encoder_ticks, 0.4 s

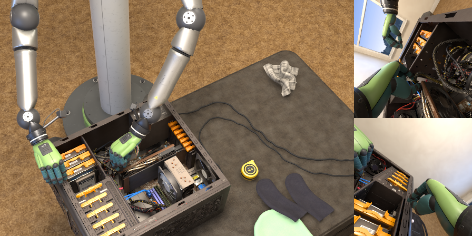R joints 36 6 -21 30 102 -23 -93, 704 -129 678, 37 24 -90, 78 44 44, 0, tips 11 46 120, 22 48 125, 3 54 126, -13 51 122, -27 53 110. L joints 52 13 -103 40 0 6 45, 636 60 634, 40 2 -92, -38 91 -15, 2, tips 20 -36 123, 16 -62 126, 7 -45 63, -10 -43 56, -22 -41 51. Camera 1533 134 2211, -57 6 -82, 3 100 5
2457,2117,1811,2386,3210,1788,985,0,11,46,120,22,48,125,3,54,126,-13,51,122,-27,53,110,2641,2194,871,2502,2046,2120,2558,2,20,-36,123,16,-62,126,7,-45,63,-10,-43,56,-22,-41,51

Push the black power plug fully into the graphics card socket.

2457,2117,1811,2386,3210,1789,986,0,11,46,121,23,47,125,4,51,125,-13,51,122,-27,53,109,2496,2187,1218,2440,1916,2332,2315,0,19,-68,108,22,-28,110,7,-45,63,-10,-43,56,-21,-41,52
